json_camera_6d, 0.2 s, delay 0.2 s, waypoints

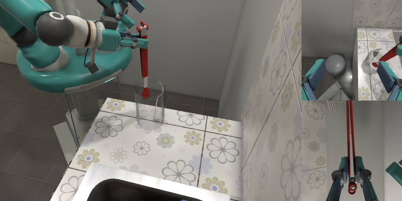R -29 -163 688, 79 -3 61, -50 -60 62, 14. L -39 -257 776, 74 60 31, -26 68 -68, 96. Camera 694, -1 -71 -70
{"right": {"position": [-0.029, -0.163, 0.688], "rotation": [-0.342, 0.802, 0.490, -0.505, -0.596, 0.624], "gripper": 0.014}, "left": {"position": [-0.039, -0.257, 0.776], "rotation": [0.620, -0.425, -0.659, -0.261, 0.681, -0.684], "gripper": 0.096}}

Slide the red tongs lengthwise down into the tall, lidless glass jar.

{"right": {"position": [-0.028, -0.132, 0.718], "rotation": [-0.344, 0.795, 0.500, -0.506, -0.605, 0.614], "gripper": 0.000}, "left": {"position": [-0.038, -0.257, 0.776], "rotation": [0.617, -0.430, -0.659, -0.254, 0.684, -0.684], "gripper": 0.096}}
